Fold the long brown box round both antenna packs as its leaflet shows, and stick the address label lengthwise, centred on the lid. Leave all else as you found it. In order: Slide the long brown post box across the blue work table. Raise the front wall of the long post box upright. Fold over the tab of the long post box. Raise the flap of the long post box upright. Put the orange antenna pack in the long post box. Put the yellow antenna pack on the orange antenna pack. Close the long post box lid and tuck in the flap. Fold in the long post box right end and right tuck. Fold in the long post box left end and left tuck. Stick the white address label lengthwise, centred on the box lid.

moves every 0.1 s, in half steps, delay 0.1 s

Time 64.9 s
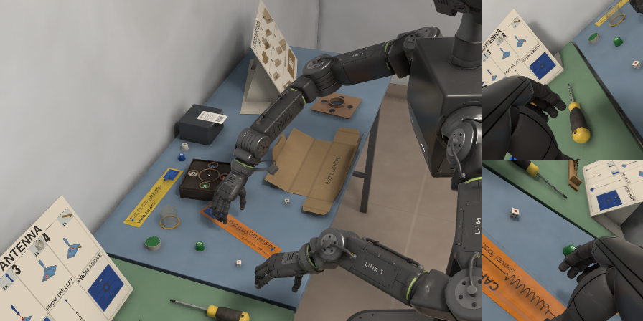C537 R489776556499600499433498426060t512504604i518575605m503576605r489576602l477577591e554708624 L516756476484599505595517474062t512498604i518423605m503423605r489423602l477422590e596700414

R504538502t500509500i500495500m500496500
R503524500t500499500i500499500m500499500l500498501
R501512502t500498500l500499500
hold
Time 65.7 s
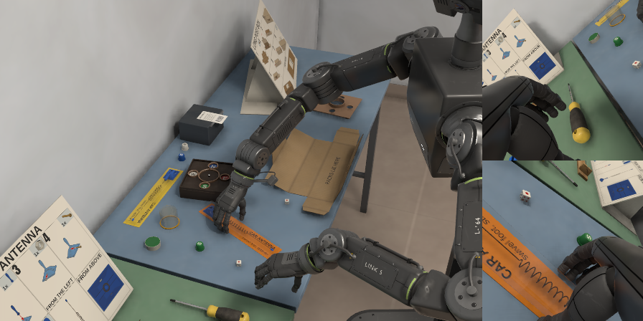C537 R489784556500600500433500426049t512509605i518570605m503570605r489571602l477572592e554712621 L516756476484599505595517474062t512498604i518423605m503423605r489423602l477422590e596700414

Rt500503500i500499500m500501500r500496500l500497500
Rt501513498i500497499m500501499
Rt502522495i500494498m500500498r501499500
Rt501522495i500491498m500496499
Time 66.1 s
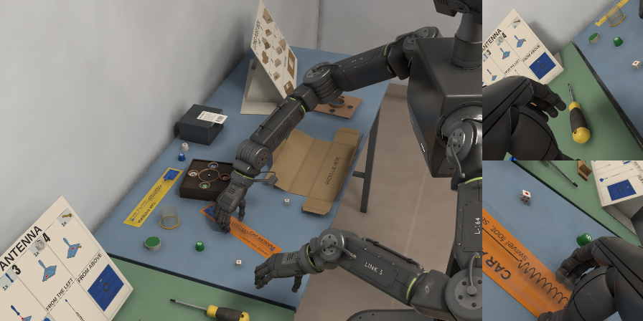C537 R489784556500600500433500426041t513512605i518565606m503566605r489564602l477563592e554712621 L516756476484599505595517474062t512498604i518423605m503423605r489423602l477422590e596700414

Rt501521495i499486498m500492499r501497499l500499500
Rt500520496r500496499l500497500
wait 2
Rt500521495i500487498
hold
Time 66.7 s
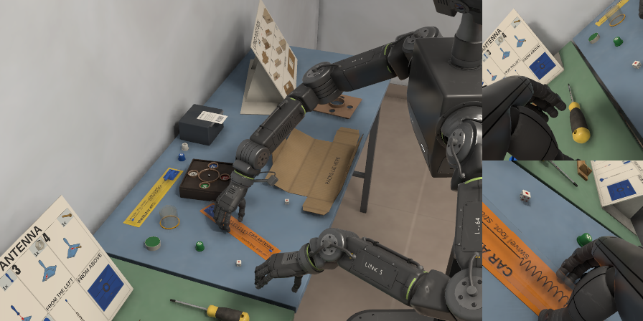C537 R489784556500600500433500426039t513514605i517565605m503565605r489564602l477561592e554712621 L516756476484599505595517474062t512498604i518423605m503423605r489423602l477422590e596700414

R503494500e494492499
R503470500498500501500
R502444503495500504500
R502424503494500505500
R504420502492500506500
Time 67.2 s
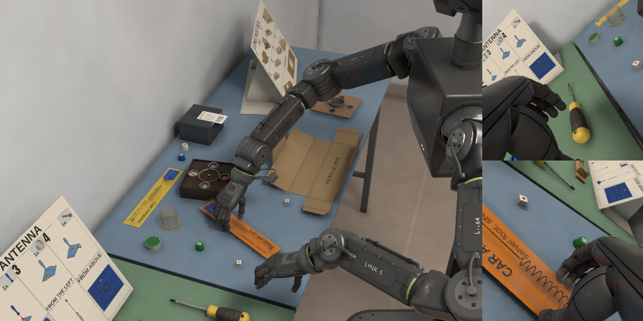C537 R489780556499600499433498426039t513514605i517565605m503565605r489564602l477561592e554709623 L516756476484599505595517474062t512498604i518423605m503423605r489423602l477422590e596700414

R504418502493500508500t499522495m501494499
R503422500492500506500
R503446500
hold
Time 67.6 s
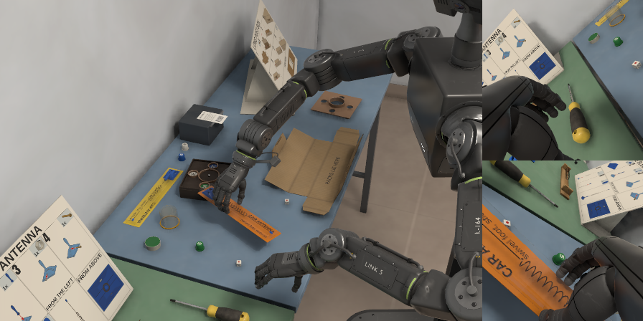C537 R489766556495600495433492426039t513514605i517565605m503565605r489564602l477561592e555705629 L516756476484599505595517474062t512498604i518423605m503423605r489423602l477422590e596700414

R501492502
hold
hold
R533494527500514500500
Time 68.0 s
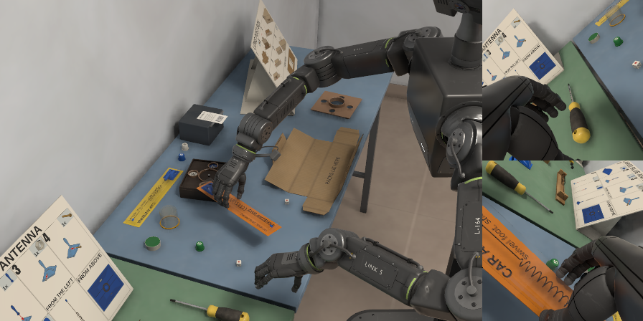C537 R489763556494600493433491426039t513514605i517565605m503565605r489564602l477561592e555704630 L516756476484599505595517474062t512498604i518423605m503423605r489423602l477422590e596700414

R563488553500528500500
R586484573502540499500
R591482576502544499500
R592484578500544497500
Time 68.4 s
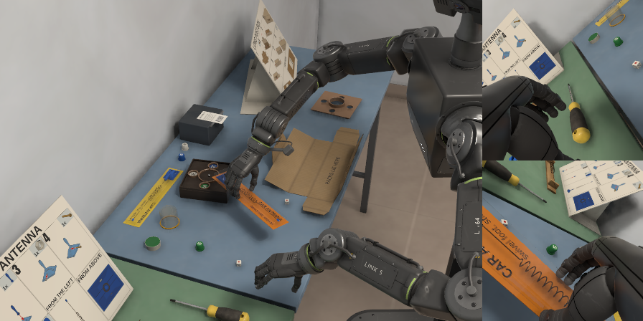C537 R497761563494600495424492435039t513514605i517565605m504565605r489564602l477561592e563704639 L516756476484599505595517474062t512498604i518423605m503423605r489423602l477422590e596700414

R591486576500544497500
R591488576500544497500
R589492578502544496500e576476553
R589494581502544496500e573466550
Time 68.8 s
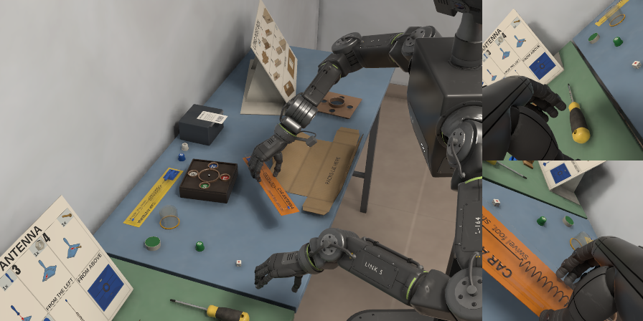C537 R514758578493600497408493461039t512514605i517565605m504565605r489564602l477561592e577703651 L516756476484599505595517474062t512498604i518423605m503423605r489423602l477422590e596700414

R589500581502542496500
R591506584502540496500
R591510586501538494500
R589516588501538494500
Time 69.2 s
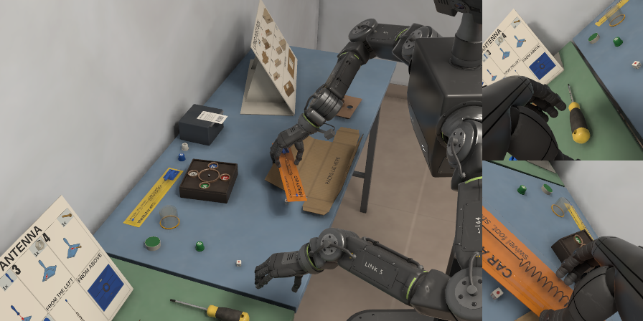C537 R530759593495600499401495485039t512514605i517565605m504565605r489564602l477561592e591697659 L516756476484599505595517474062t512498604i518423605m503423605r489423602l477422590e596700414

R588520589501536494500
R588522589501536494500
R586522590501536494500
R588522589501536494500
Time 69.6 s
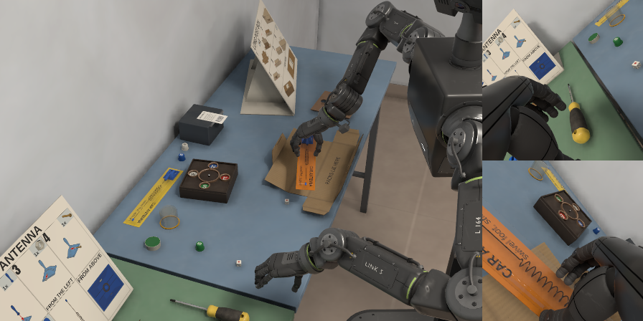C537 R543761606497600500400497505039t512514605i517565605m504565605r489564602l477561592e603686665 L516756476484599505595517474062t512498604i518423605m503423605r489423602l477422590e596700414

R583522585501534494500
R559516558500524497500
R530506530
hold
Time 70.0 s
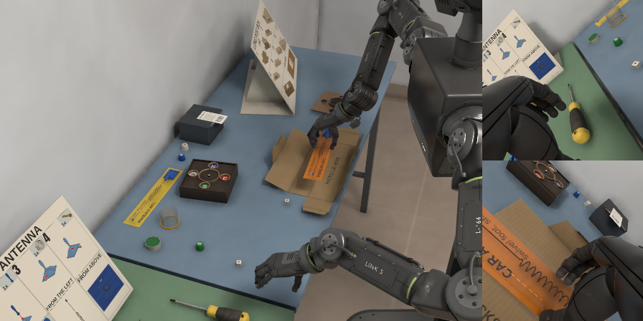C537 R557765621499600500403499525039t512514605i517565605m504565605r489564602l477561592e611675667 L516756476484599505595517474062t512498604i518423605m503423605r489423602l477422590e596700414

hold
R502500499
R507506500500502500500
R527538502500504500500
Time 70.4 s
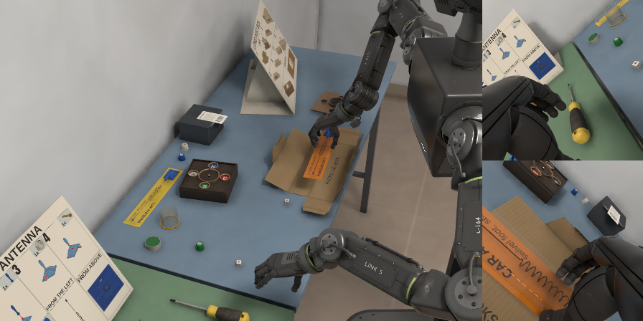C537 R557765622499600500403499526039t512514605i517565605m504565605r489564602l477561592e611674667 L516756476484599505595517474062t512498604i518423605m503423605r489423602l477422590e596700414

R545572503500508500500
R548582504500508500500
R537572502
R521554501
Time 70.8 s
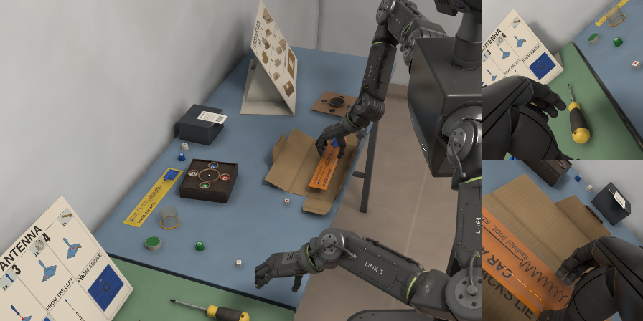C537 R563775622499600500404500529039t512514605i517565605m504565605r489564602l477561592e610680666 L516756476484599504595517474062t512498604i518423605m503423605r489423602l477422590e596700414

R510542500
R504526499
R502512499t500516497i500491499m500495499r500498500
Rt500506500i500497500m500498500r500499500
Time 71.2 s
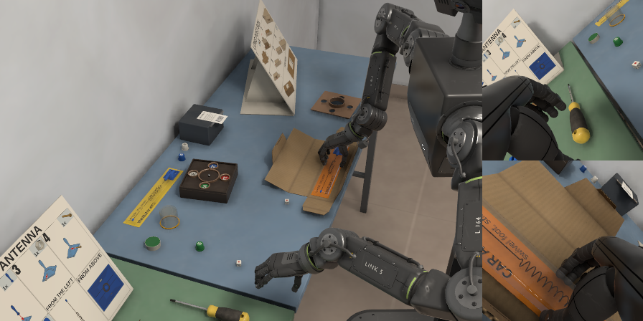C537 R565783623499600500405500530039t512514605i517565605m504565605r489564602l477561592e609687665 L516756476484599504595517474062t512498604i518423605m503423605r489423602l477422590e596700414

Rt500499500i500501500m500501500r500501500l500501500
Rt500499500i500501500r500501500l500502500
Rt500499500i500502500m500502500r500502500l500503500
Rt500498500i500502500m500503500r500503500l500503500
Rt500494500i500505500m500506500r500506500l500507500
Rm500505500r500506500l501508500
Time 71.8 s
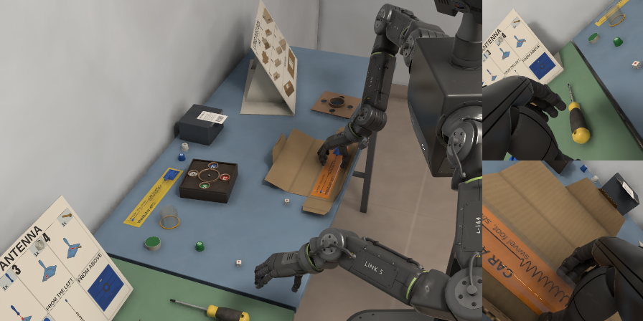C537 R565784623500600500405500530044t512511605i518568606m503567606r489567602l477564592e609687665 L516756476484599504595517474062t512498604i518423605m503423605r489423602l477422590e596700414

Rt500497500i500503500m500503500
Rl500503500
Rl499503500
Rl499502500
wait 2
R497464500l500501500
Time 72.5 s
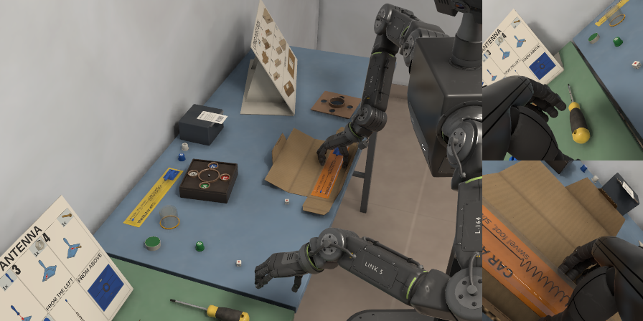C537 R565784623500600500405500530053t512507605i518572606m503572606r489572602l477574592e609687665 L516756476484599504595517474062t512498604i518423605m503423605r489423602l477422590e596700414

R492432499t500499500i500501500m500501500r501501500l500502500
R477418493500494500500
R461426482501486502500t500498500i500502500m500502500r500502500l500501500
R439440469501476504500m500502500r500502500
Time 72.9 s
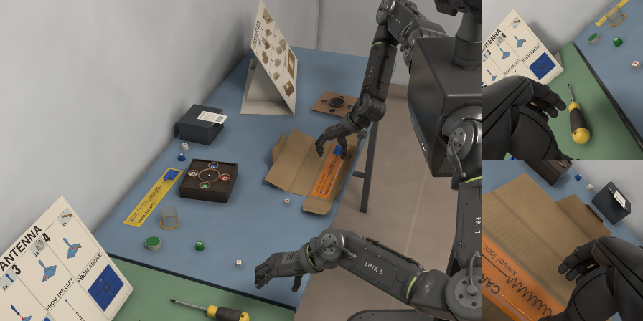C537 R564775622500600500404500530054t512506605i518572606m503572605r490573602l477576592e610680666 L516756476484599504595517474062t512498604i518423605m503423605r489423602l477422590e596700414

R424450460500470507500t500497500i500503500m500503500r500503500l500502499
R415456454500466510500r500502500
R411456452500466510500t500497500i500503500m500502500r500502500l500502499
R411454452500464510500l500503499
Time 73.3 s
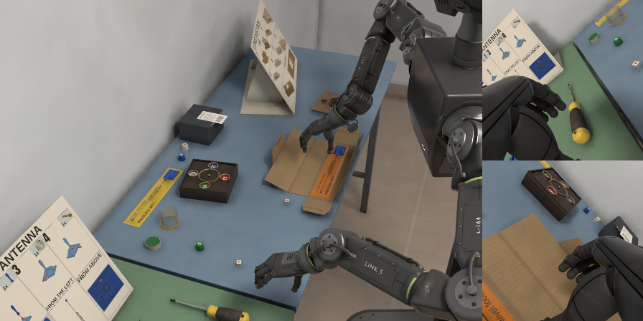C537 R551766616497600500401497514059t512504605i518575606m503575606r490576602l477575592e609680666 L516756476484599504595517474062t512498604i518423605m503423605r489423602l477422590e596700414

R415456454500466507500
R440470468500476507500
hold
hold
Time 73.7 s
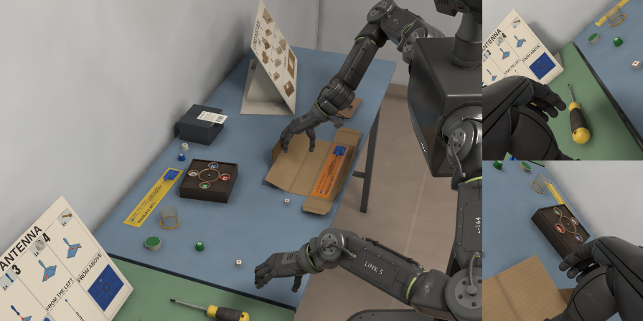C537 R536758608492600500401492493062t512502605i518577606m503576605r490577602l477578591e604684665 L516756476484599504595517474062t512498604i518423605m503423605r489423602l477422590e596700414

R503498500
hold
hold
B501499495
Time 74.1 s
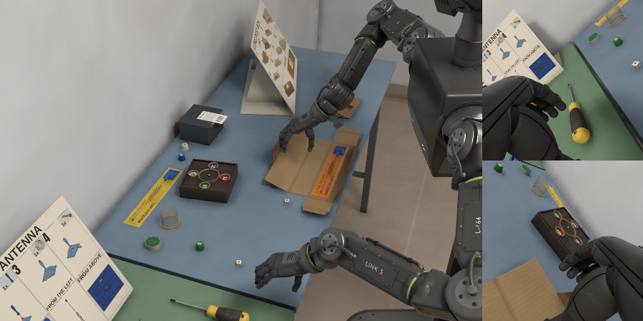C537 R536758608491600500401491493062t512502605i518577606m503576605r490577602l477578591e604685665 L516756476484599504595517474062t512498604i518423605m503423605r489423602l477422590e596700414

B502498485
B504496474
B505494464
B507492455
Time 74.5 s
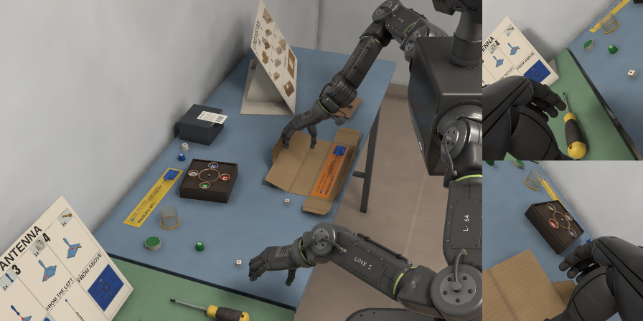C537 R538758613491600500400491498062t512502605i518577606m503576605r490577602l477578591e608685667 L512756483484599506593517469062t512498604i518423605m503423605r489423602l477422590e590700417

B508490446
B509489438
B509488431
B510487425
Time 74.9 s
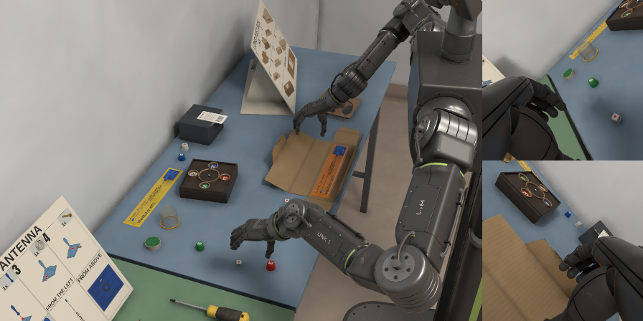C537 R547758629491600501401491512062t512502605i518577606m503576605r490577602l477578591e625685673 L502756504485599508588517456062t512498604i518423605m503423605r489423602l477422590e570700428

B511486421
B512485419
B512485417
B511485417
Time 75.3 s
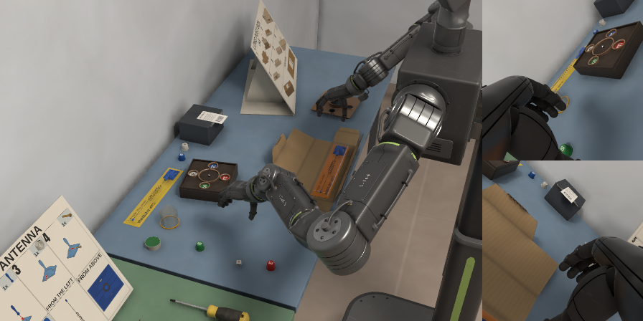C537 R569758654492600503407491537062t512502605i518577606m503576605r490577602l477578591e652685676 L494756544487599511574517435062t512498604i518423605m503423605r489423602l477422590e542700450

B511486419
B511486423
B510487427
B509488433
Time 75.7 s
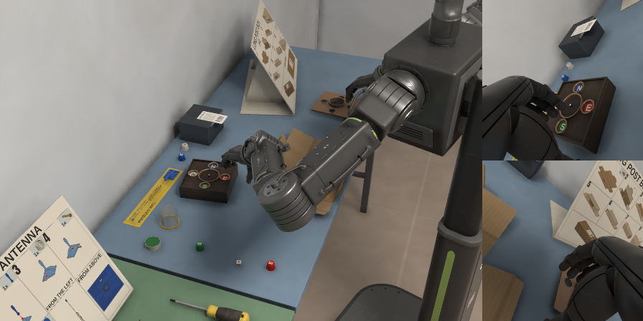C537 R593758671493600505418491557062t512502605i518577606m503576605r490577602l477578591e679685674 L495756582490599514557517420062t512498604i518423605m503423605r489423602l477422590e520700480

B508490440
B508491448
B506493457
B505494467
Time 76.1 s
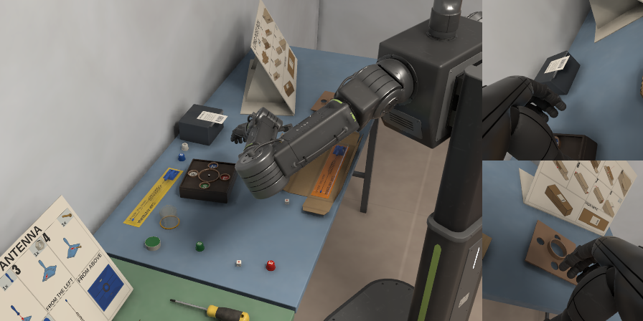C537 R613758680494600506429491570062t512502605i518577606m503576605r490577602l477578591e700685667 L501756608493599515543517411062t512498604i518423605m503423605r489423602l477422590e508700505

B503496477
B502498488
hold
hold
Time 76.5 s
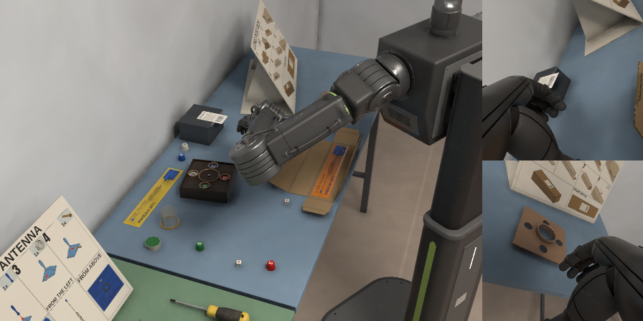C537 R621758682494600507433491574062t512502605i518577606m503576605r490577602l477578591e708685663 L504756617493599516538517409062t512498604i518423605m503423605r489423602l477422590e505700516

hold
hold
hold
L462502486500488500500
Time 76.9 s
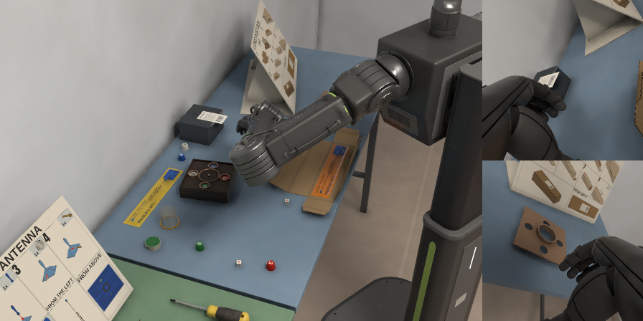C537 R620758682494600507433491574062t512502605i518577606m503576605r490577602l477578591e707685663 L504756617494599516538517409062t512498604i518423605m503423605r489423602l477422590e505700516

L422506474500476500500
L394508463499468498500
L387508460499466498500
L385508462499466498500
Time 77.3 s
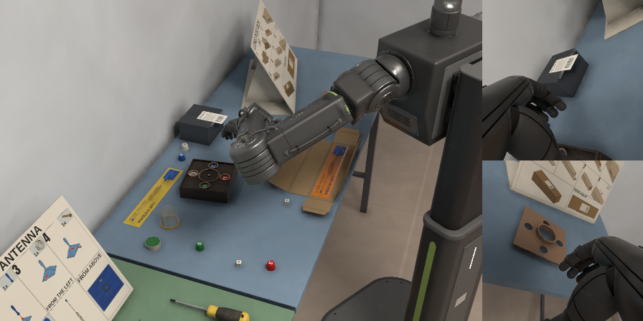C537 R620758682494600507433491574062t512502605i518577606m503576605r490577602l477578591e707685663 L494757614492599515547517413062t512498604i518423605m503423605r489423602l477422590e504698514

L385508462498466501500
L387508463498464501500
L387508463498464501500
L387508463498464501500
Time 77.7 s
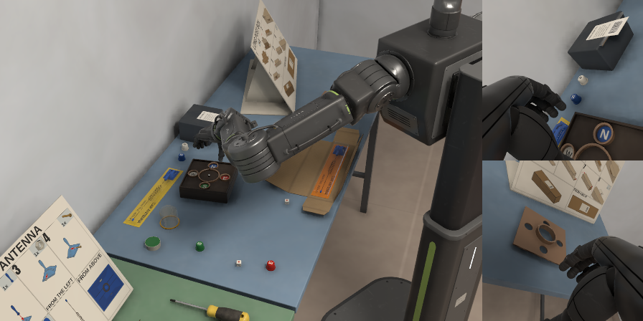C537 R620758682494600507433491574062t512502605i518577606m503576605r490577602l477578591e707685663 L471759606490599512566515427062t512498604i518423605m503423605r489423602l477422590e504695513

L385508462498466501500
L385508462498466501500
L387508463500464500500
L387508463500464500500
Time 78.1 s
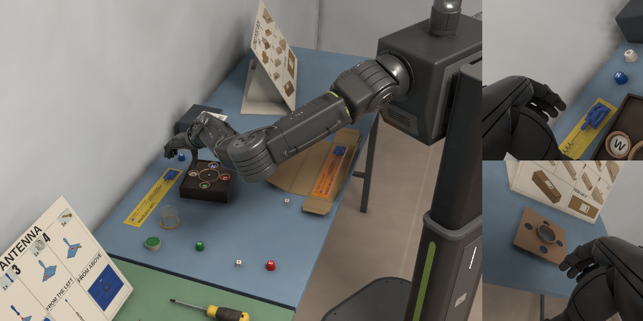C537 R620758682494600507433491574062t512502605i518577606m503576605r490577602l477578591e707685663 L451760599489599509580514442062t512498604i518423605m503423605r489423602l477422590e504697515

L393508466498466501500
L428504475498476501500
L465502487
hold
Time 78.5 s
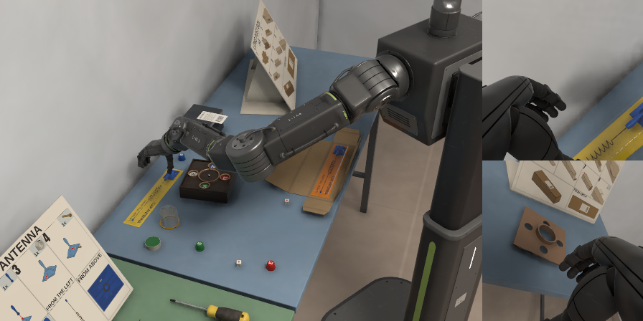C537 R620758682494600507433491574062t512502605i518577606m503576605r490577602l477578591e707685663 L434762594488599506589513457062t512498604i518423605m503423605r489423602l477422590e503701521

hold
hold
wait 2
L500498500
hold
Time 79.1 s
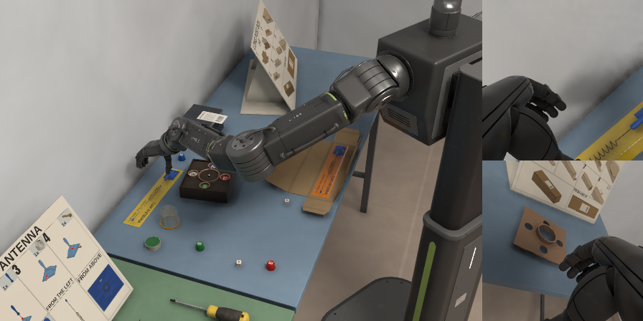C537 R620758682494600507433491574062t512502605i518577606m503576605r490577602l477578591e707685663 L433762594488599506590514458062t512498604i518423605m503423605r489423602l477422590e503702522

L500496500
hold
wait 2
L493540500496500491500e496514531
L487580503491500482500t500498500i500501500r500501500l500501500
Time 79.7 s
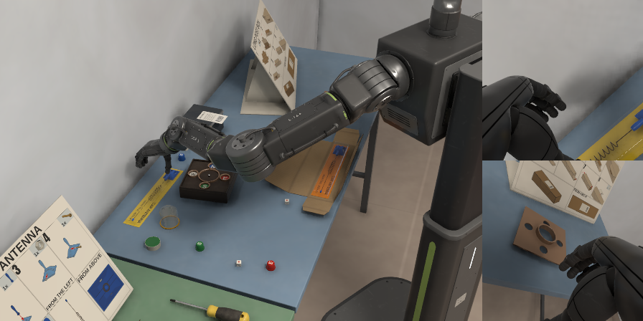C537 R620758682494600507433491574062t512502605i518577606m503576605r490577602l477578591e707685663 L433762594488599506590514458062t512498604i518423605m503423605r489423602l477422590e503702522

L485600504489500478500t500499500m500501500
L490590503491500484500t500497500i500503500m500503500r500503500l500502501
L496572501494500492500t500494500i500503500m500502500
L500556500498500497500t500498500i500502500m500502500
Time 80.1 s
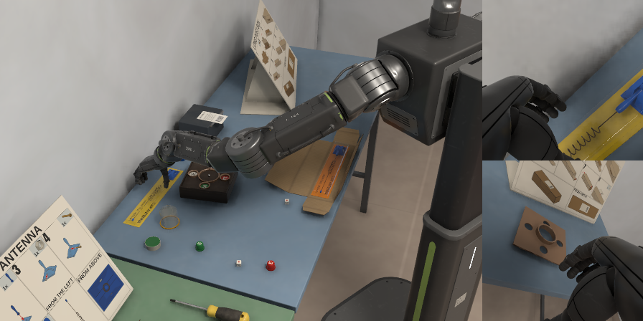C537 R620758682494600507433491574062t512502605i518577606m503576605r490577602l477578591e707685663 L431778594499600501590501457059t512496604i518425605m503425605r489425602l477423591e502708533

L502534499
L502516499
L502504499
Lt500497500i500503500m500503500r500503500l500503500
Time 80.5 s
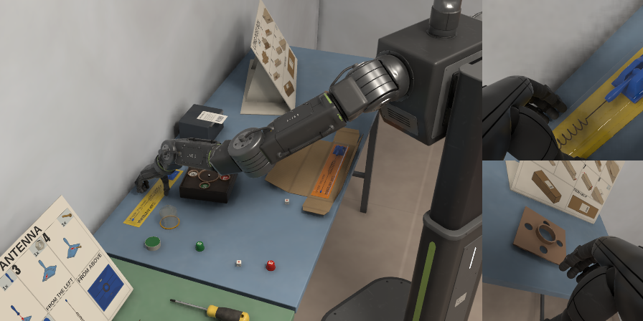C537 R620758682494600507433491574062t512502605i518577606m503576605r490577602l477578591e708685663 L431784594500600500590500457056t512495604i518427605m503426605r489426602l477424591e503711538

Lt500491500i500509500m500508500r500509500l500508500
Lt500488500i500512500m500512500r500512500l500512500
Lt500488500i500512500m500512500r500512500l500512500
Lt501497500i500501500m500499500r500504500l500503500
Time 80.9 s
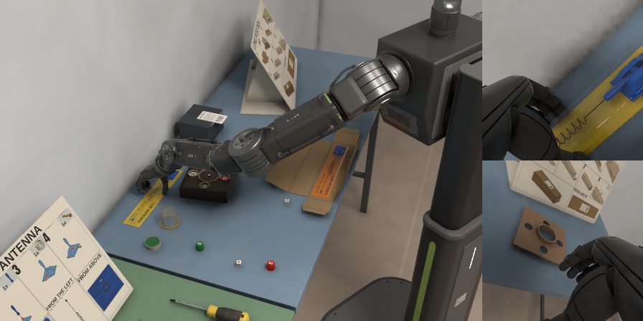C537 R620758682494600507433491574062t512502605i518577606m503576605r490577602l477578591e707685663 L431784594500600500590500457042t512488604i518434605m503433605r489434602l477432592e504711538

Lt501488498i500503499m500498499
Lt501479496i500506499m500500499
Lt501479496i500510499m500503499r500502499
Lt501479496i500514498m500507499l500502500
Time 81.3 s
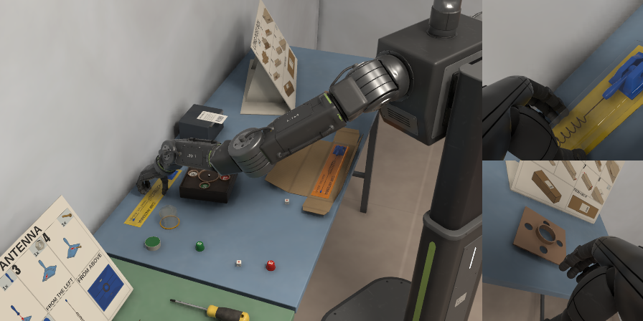C537 R620758682494600507433491574062t512502605i518577606m503576605r490577602l477578591e707685663 L431784594500600500590500457040t513486604i518433605m503434605r489435602l477435592e504711538

Ll500503500
Lt500480495l500503500
Lt500479495
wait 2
L503464498501500502500
L505430496502500503500
L505402496503500508500
